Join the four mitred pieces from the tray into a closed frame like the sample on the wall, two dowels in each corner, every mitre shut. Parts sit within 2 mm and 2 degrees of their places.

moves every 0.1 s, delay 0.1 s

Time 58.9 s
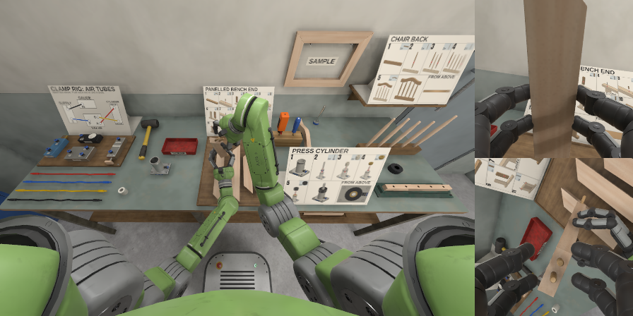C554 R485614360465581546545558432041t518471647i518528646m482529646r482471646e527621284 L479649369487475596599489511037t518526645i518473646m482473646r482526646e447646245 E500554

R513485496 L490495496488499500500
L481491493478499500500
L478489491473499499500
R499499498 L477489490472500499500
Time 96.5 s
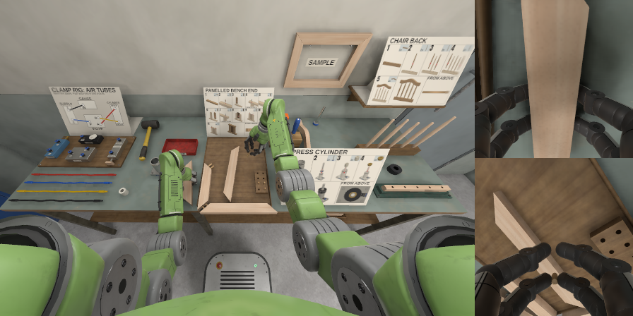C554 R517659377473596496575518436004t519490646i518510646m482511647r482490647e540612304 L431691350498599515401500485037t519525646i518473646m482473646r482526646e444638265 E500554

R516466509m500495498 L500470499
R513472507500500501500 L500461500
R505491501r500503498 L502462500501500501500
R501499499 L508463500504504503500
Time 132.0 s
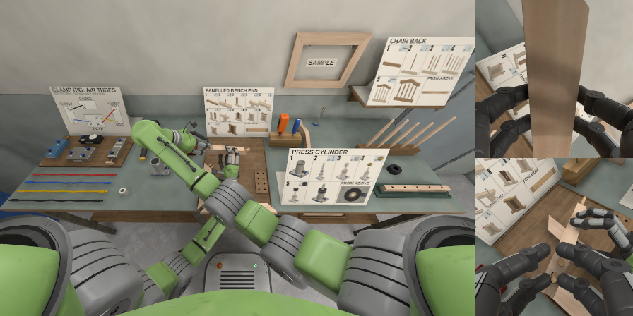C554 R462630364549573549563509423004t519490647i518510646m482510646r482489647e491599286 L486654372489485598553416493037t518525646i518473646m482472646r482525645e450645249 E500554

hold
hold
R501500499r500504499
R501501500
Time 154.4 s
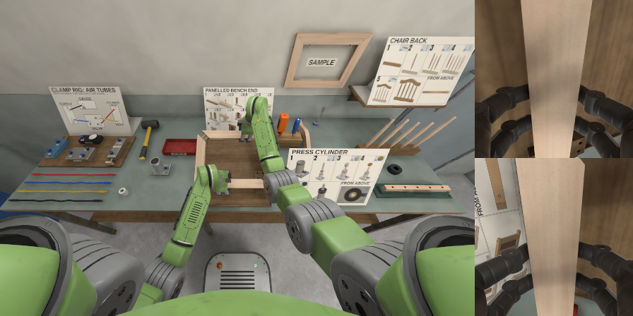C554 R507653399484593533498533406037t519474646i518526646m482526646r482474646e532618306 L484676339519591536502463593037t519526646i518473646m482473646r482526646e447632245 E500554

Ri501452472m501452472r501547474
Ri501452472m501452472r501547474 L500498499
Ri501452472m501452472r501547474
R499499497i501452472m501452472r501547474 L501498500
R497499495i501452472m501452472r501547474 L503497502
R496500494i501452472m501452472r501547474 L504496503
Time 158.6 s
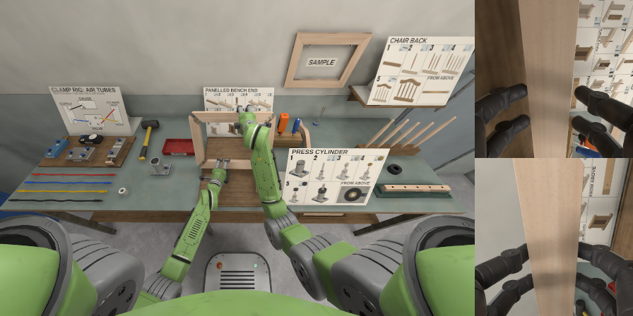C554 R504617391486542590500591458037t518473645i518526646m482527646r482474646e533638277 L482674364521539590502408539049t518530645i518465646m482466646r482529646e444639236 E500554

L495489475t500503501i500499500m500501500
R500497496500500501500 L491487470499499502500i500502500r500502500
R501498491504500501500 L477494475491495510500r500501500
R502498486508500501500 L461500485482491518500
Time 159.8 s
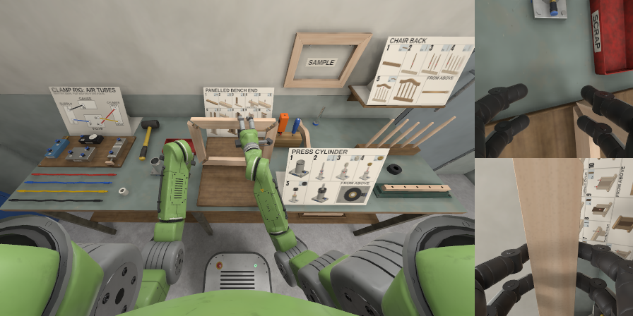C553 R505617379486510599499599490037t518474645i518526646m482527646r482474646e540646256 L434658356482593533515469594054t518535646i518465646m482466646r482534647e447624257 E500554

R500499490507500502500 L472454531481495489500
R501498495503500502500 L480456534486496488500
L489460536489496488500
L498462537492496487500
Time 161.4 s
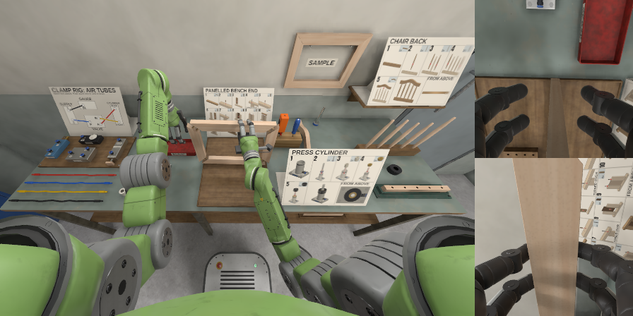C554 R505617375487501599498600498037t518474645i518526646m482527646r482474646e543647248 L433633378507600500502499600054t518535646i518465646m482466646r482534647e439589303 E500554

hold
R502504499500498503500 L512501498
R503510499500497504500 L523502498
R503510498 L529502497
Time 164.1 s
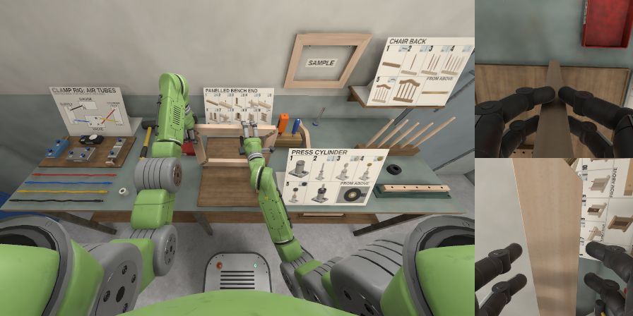C554 R510623376486520597496598479066t519459646i518542646m482542646r482460646e542647251 L446636378503600500502500600019t518519646i518484645m482480646r482520646e446592303 E500554

R526498504464500497500i500499500e487485562 Lm500496501
R526501506463500497500e490478572 Lm500499500r500501500
R527503508463501497500e494470574 Lm500501500r500499500
R527506508463502497500e500464570
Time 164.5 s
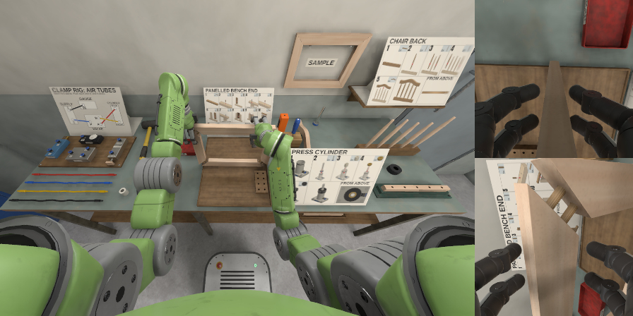C554 R521625378487565575499575434066t519459647i518541646m482541647r482460646e539638277 L446636378503600500502500600029t518523647i518477647m482476647r482524647e446592303 E500554

R527509506463502497500
R525511504467501498500
R523512502471501498500
R520513500474501498500
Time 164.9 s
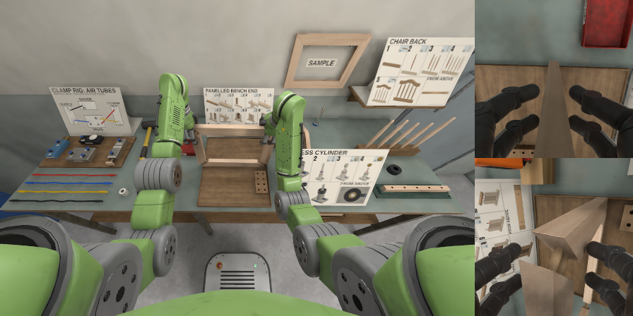C554 R532631379490592537499537407066t519459647i518541646m482541647r482460646e542624297 L446636378503600500502500600029t518523647i518477647m482477647r482523647e446592302 E500554

R518512497476501498500
R517513495478501498500
R516514493480501498500
R511509494487501499500
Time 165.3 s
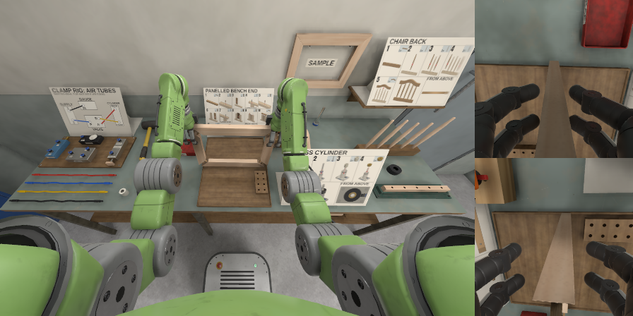C554 R538637377492599509499509400066t519459647i518541646m482541647r482460646e544611302 L446636378503600500502500600029t518523647i518477647m482477647r482523647e446592302 E500554

R504503496494500500500
hold
hold
R500499498
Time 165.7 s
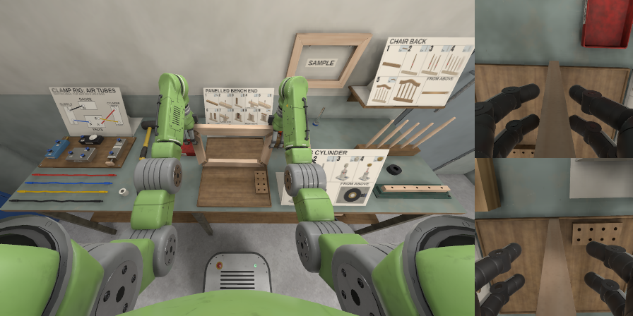C554 R540638376492600500498500400066t519459647i518541646m482541647r482460646e545604304 L446636378503600500502500600029t518523647i518477647m482477647r482523647e446592302 E500554

hold
R500504498t500504500i500495500m500496500r500505501 L500504499t500495500i500504500m500505500r500495500
R500514497500500499500t500505500m500495500e499508497 L500514498i500505500m500506500r500494500
R500524496t500505500i500495500m500495500r500505500e499513495 L499525497t500495500i500505500m500506500r500494500e500509499
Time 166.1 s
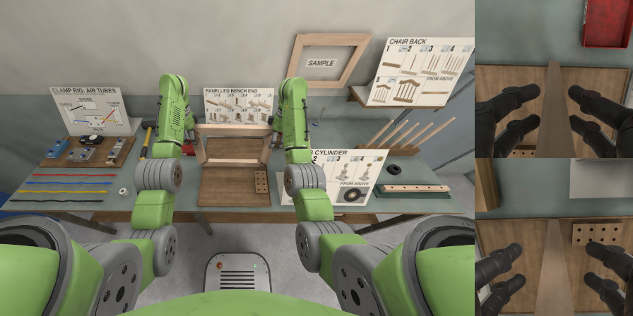C554 R540641376492600500498500400059t519463647i518538646m482538647r482463647e545605303 L446639378503600500502500600023t518519647i518480647m482480647r482520647e446594302 E500554

R500529496t500505500i500495500m500495500r500505500e500516494 L499529496t500495500i500505500m500506500r500499500
R500532495t500505500i500495500m500495500r500505500 L500532495t500495500i500505500m500501499
R501530497t500505500i500495500m500495500r500505500 L500531497t500495500i500505500m500501499
R501522502t500506500i500495500m500495500r500505500 L500523502t500495500i500505500r500499499
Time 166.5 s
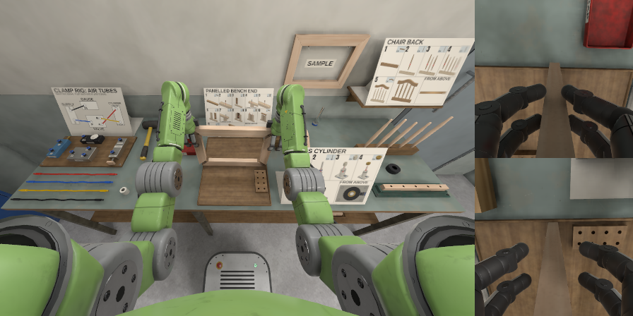C553 R540644378492600503498503400049t519468647i518533646m482534647r482468647e545607307 L446641380504600503502497600013t518514647i518485647m482482647r482520647e446596306 E500554

R501510506t500506500i500495500m500495500r500505500 L499510506t500495500i500505500e500505501
R501501507t500506500i500495500m500495500r500505500e500489499 L500502507t500495500i500505500e501506501
R501499504t500506500i500495500m500495500r500505500 L500500505t500495500i500505500
R501499499t500506500i500495500m500495500r500505500 Lt500496500i500505500r500499500
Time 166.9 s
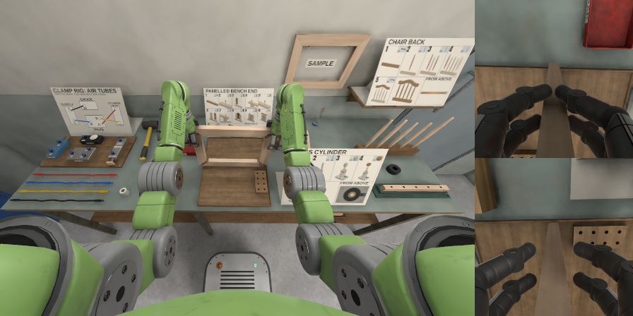C554 R540644377493600500498500400036t519475647i518527646m482528647r482473647e545606303 L446642378503600500502500600001t518507647i518491647m482481647r482520647e445597303 E500554

Rt500506500i500495500m500495500r500505500 L500500495t500498499i500503499m500504499r500497499
R501500495t500506500i500495500m500495500r500505500 Lt500496497i500507496m500510497r500492498
Rt500506500i500495500m500495500r500505500 Lt500498498i500504497m500507498r500495498
Rt500506500i500495500m500495500r500505500
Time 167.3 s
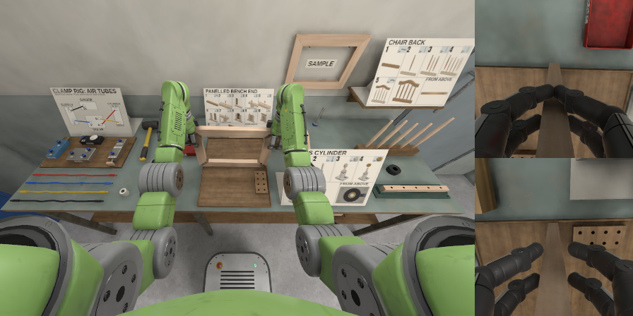C553 R540644377493600500498500400021t519484647i518521646m482521647r482480647e545605303 L446642378503600500502500600000t518506646i518493646m482483647r482519646e446598303 E500554

Rt500506500i500495500m500495500r500505500
Rt500506500i500495500m500495500r500500499 Lr500495499
R499500498t500506500i500495500m500499500 L500500498
R498499499t500506499i500495500 L499499499
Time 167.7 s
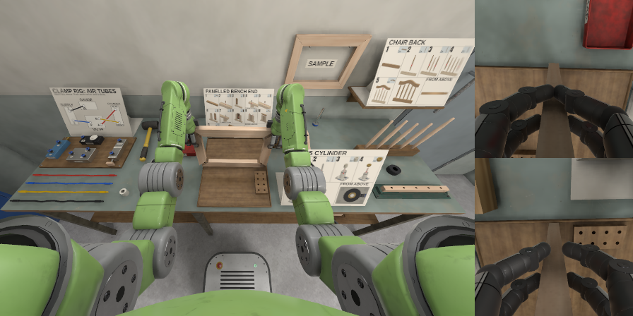C554 R540644376493600500498500400009t519491647i518516647m482518647r482481647e545605302 L446642378503600500502500600000t518506646i518493646m482482647r482519646e446598303 E500554

Rt500504500i500495500
Ri500495500r500499500
Ri500495500
R499499498i500495500
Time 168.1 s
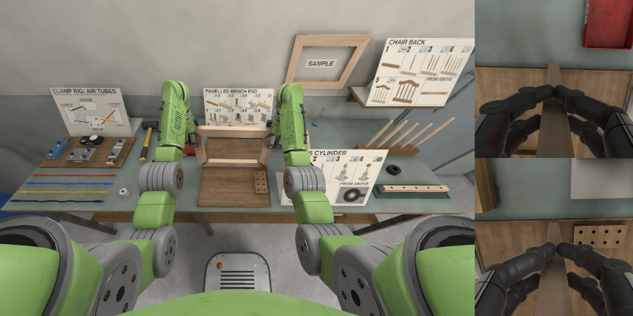C554 R540644376493600500498500400000t519495647i518510647m482519647r482480646e545605303 L446642378503600500502500600000t518506646i518493646m482482647r482519647e445597303 E500554

Ri500494499
Rt500504498i500495498m500494498r500504499
Rt500505498i500495497m500493498r500505499
Rm500493498
R499500499t500505498 L498500499
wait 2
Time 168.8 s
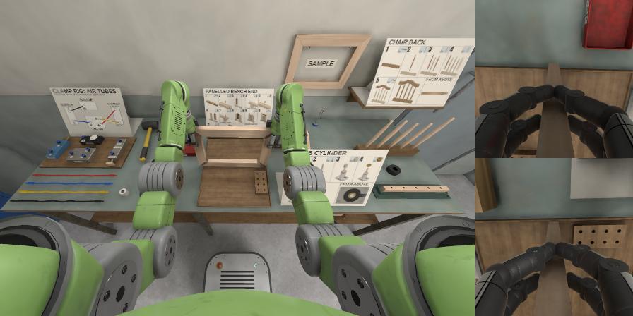C554 R539644376493600500498500400000t519496647i518509647m482517647r482481646e544605303 L446642378503600500502500600000t518506646i518493646m482482647r482519647e445597303 E500554

L499500499
R499500499t500503498i500495498 L501503499500500499500
R498500499 L506511498500500498500
L510522496500500495500
R498500499i500496498 L512538494499500493500e499521494
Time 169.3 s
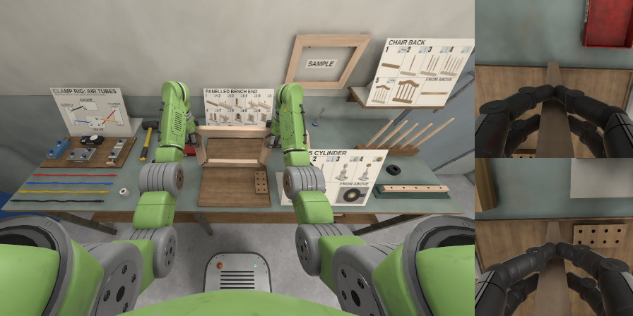C553 R539644377493600500498500400000t519496646i518509647m482517647r482480646e545605304 L447643379507600502502498600000t518506646i518493646m482481647r482518646e445599303 E500554

L511547493498500494500e499523493
L508544494497500497500t500495498i500507497m500510497r500492497
R501503505 L500502505499500501500t500492496i500512494m500515494r500488495 B500500500
Li500512495m500515495
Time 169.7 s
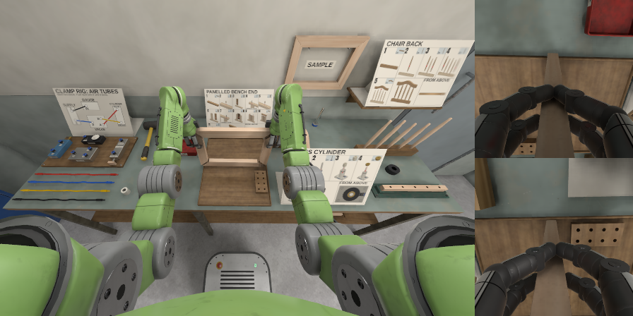C553 R539644378493600500498500400000t519496646i518509646m482516647r482479647e545606307 L449645381514599503502497600000t518506646i518493645m482482647r482518646e444601306 E500554

Li500511495
Lr500488496
Rt500502499
R499503495 L501502494500500502500
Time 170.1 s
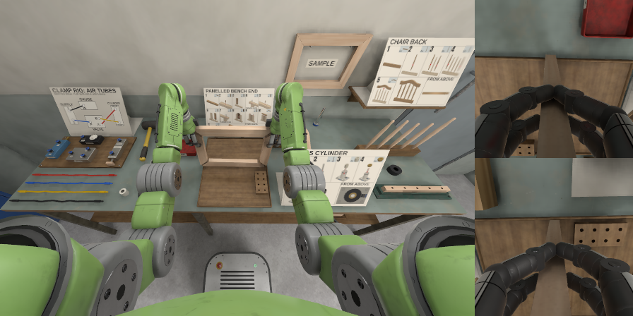C554 R539644377492600499499499400000t519496646i518509646m482517647r482480646e545605303 L449644379513599502502498600000t518505645i518494645m482482646r482517646e444599303 E500554

R494510494501501500500e498507495 L499502494499500506500
R491521493500501502500e498512491 L497501495499500509500
R489537492499501505500e500521489 L498501496
R489547492498500506500t500504498i500495498m500494498r500505498 L498502498
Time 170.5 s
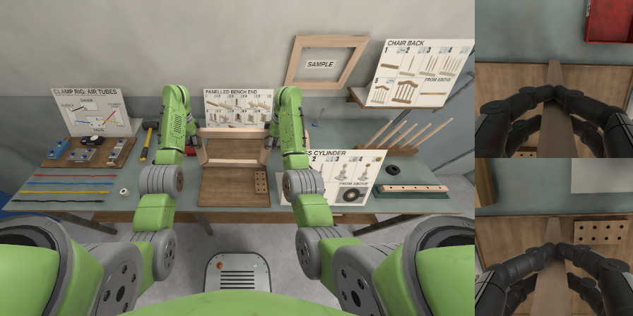C553 R537646376490599503497502400000t519496646i518509646m482517647r482480646e544607302 L447645378505600502502498600000t518505645i518494645m482484646r482519646e445599303 E500554

R491543493t500507497i500490496m500488496r500510497
R494534496496500498500t500509496i500487495m500486495r500512496
R498517499495500494500
R501504502495500491500
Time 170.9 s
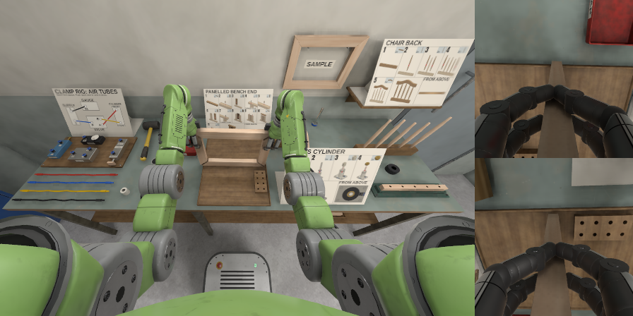C553 R536647377485599504497504400000t519497646i518508646m482516646r482481646e545609303 L447644379504600502502498600000t518505645i518494645m482485646r482520646e445599305 E500554

R502499503497500491500t500509496i500487494r500513496 Lt500494497i500509496m500509496r500487496
R502497500499500492500 L496502500499500500500t500499499i500502499m500503499r500495499
hold
Rm500487495 Lt500499499i500502499r500495499
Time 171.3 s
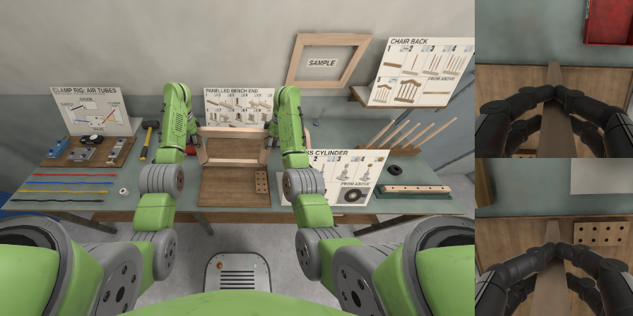C554 R537646375493600500498500400000t519497646i518508646m482516646r482480646e544605300 L448643378504600501502499600000t518506646i518493646m482483646r482519646e446598301 E500554

Li500502499
hold
Rt500507496i500490495m500489495r500511496
Rt500503499i500496499m500496499r500504499
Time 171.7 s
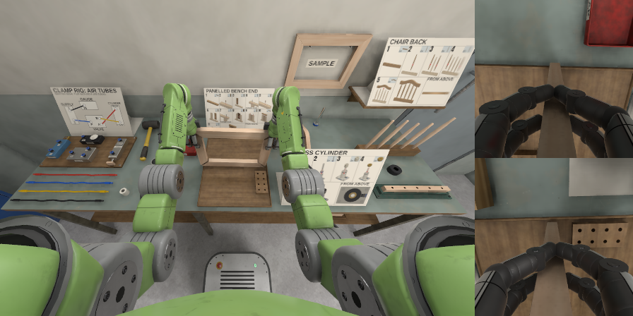C554 R537646375494600501498500400000t519497646i518508646m482516646r482480646e543606301 L448644378504600501502499600000t518506645i518493646m482483646r482520647e446598301 E500554

R502499499500500500500t500502499i500497499 L502507498
R502500499500500502500 L507516497499500499500
R502501499i500496498 L510530495499500497500i500503499
Rm500496498 L511549493498500494500
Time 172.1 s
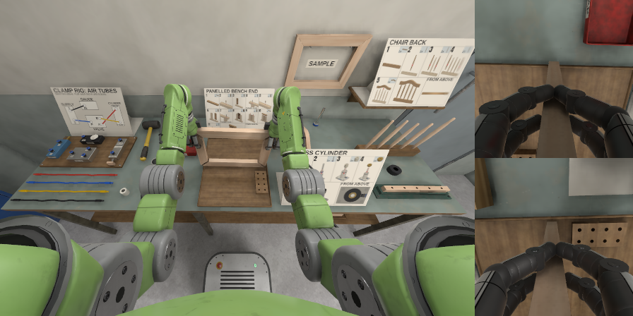C553 R538646375493600501498500400000t519496646i518509647m482515647r482479647e544606301 L449644379505600502502498600000t518506645i518493646m482482646r482519646e446599302 E500554

R501501501500500501500 L510556491497501494500
R501503504499500500500 L501502505500500500500t500494498i500508497m500511496r500491497 B500500500
Ri500497498 Lt500491497i500512495m500514495r500487495
Rr500507498 Li500511495
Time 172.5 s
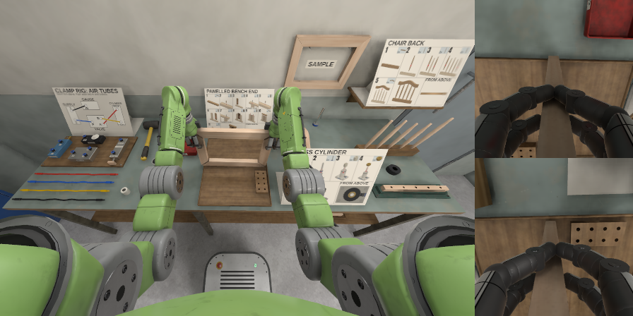C553 R538646376493600500498500400000t519496646i518509646m482515646r482478647e544606303 L450645380511599504502496600000t518506645i518494645m482482647r482518646e445600303 E500554

hold
hold
hold
L501504499500500501500
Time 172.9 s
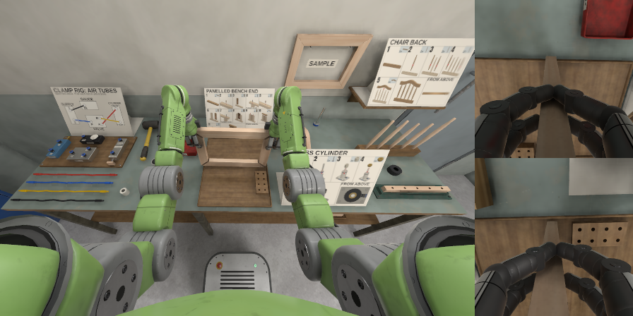C553 R538646375493600500498500400000t519496646i518509646m482515646r482478647e544605302 L450645379510599504502496600000t518505646i518494646m482481647r482516646e445600302 E500554

R499505500500500501500 L500504499499500503500
R495513500500500502500t500502499 L499503497497500506500
R491526497500501504500 L498503496497500507500
R490544494499500507500 L498503497498500505500
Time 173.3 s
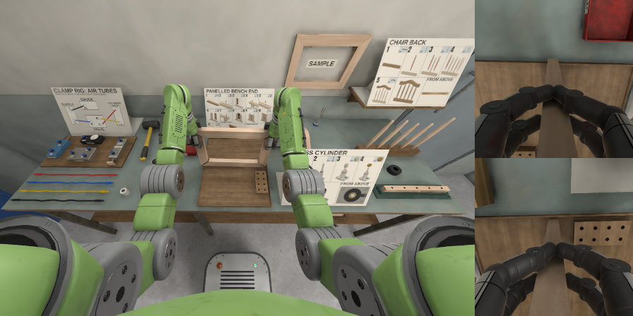C553 R537647376491600502497502400000t519496646i518509646m482517646r482480646e544607302 L449645379506600501502498600000t518505646i518494646m482484646r482519646e446600303 E500554

R491554492498500507500t500503498i500494498m500493498r500505498
R499502504499500500500t499507497i500489496m500487496r500510497 L499503504500500500500 B500500500
R499502506498500499500t499508496i500487495m500485495r500512496
R498504510501500500500
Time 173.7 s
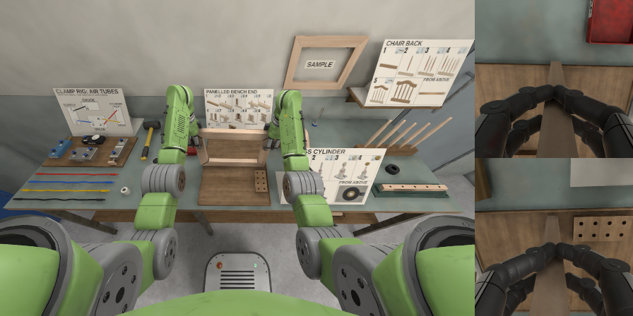C553 R536646378487599504497503400000t519497646i518508646m482516646r482480646e545609304 L449644380504600502502498600000t518505646i518494646m482484646r482519646e446599305 E500554

Rt500509496 L499502501499500500500
hold
Ri500487494r500511496
R500503497499499498500i500487495 L501509496500499499500
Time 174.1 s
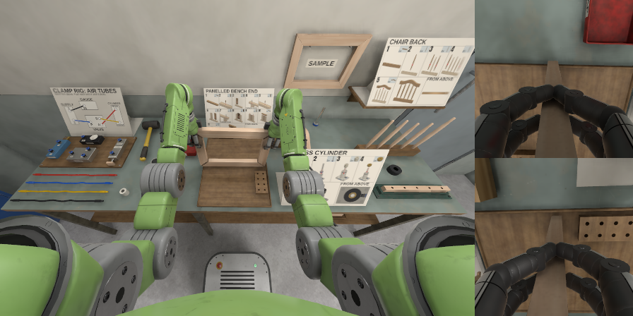C553 R536647378487599504497504400000t519497646i518508646m482517646r482482646e545609302 L449644379504600501503499600000t518505646i518494646m482483646r482518646e446598303 E500554

R502503497496498496500 L503518495
R502503498496499496500 L506533492498499496500
L508552491498499493500
Ri500487494 L508557491497500493500
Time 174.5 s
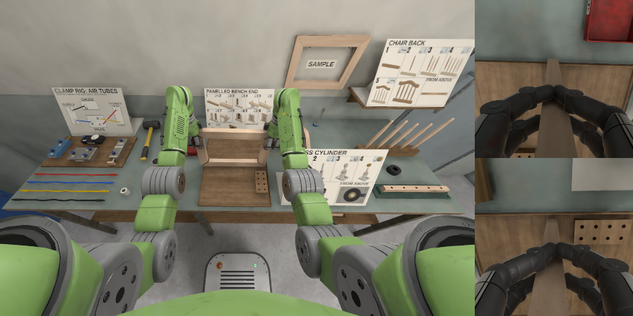C553 R537648377491600501499501400000t519497646i518508646m482514646r482479646e544607304 L450646379507600503501496600000t519505646i518494645m482483646r482518645e447601303 E500554

R501502504500500500500 L501502505500500500500 B500500500
hold
hold
hold
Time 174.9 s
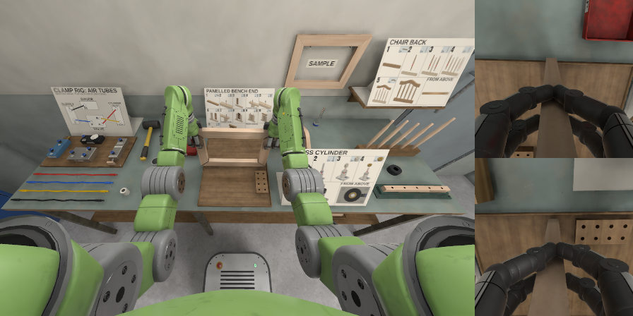C554 R537647377490600501499501400000t519497646i518508646m482516646r482481646e544607302 L450645379507600503501497600000t519505646i518493646m482482647r482517645e446601302 E500554

hold
R498510496500500500500 L499503496499500502500
R495520497499500501500 L497503497498500504500
R493537495498500505500 L497503498498500504500
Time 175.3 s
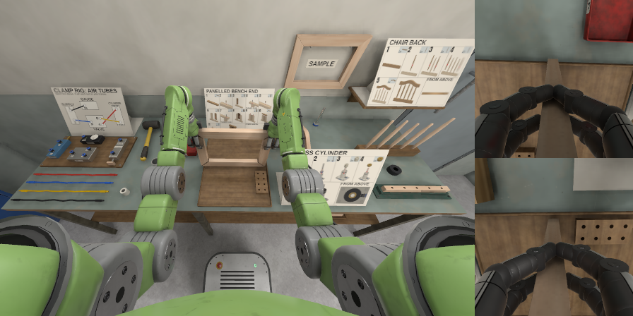C553 R536648377490600502499502400000t519497646i518508646m482516646r482481646e544608303 L450645379506600502501498600000t518505646i518493646m482483646r482518646e446601302 E500554

R491553492498500507500
R499502503500500500500 L499502503500500500500 B500500500
R500501505499500499500
hold
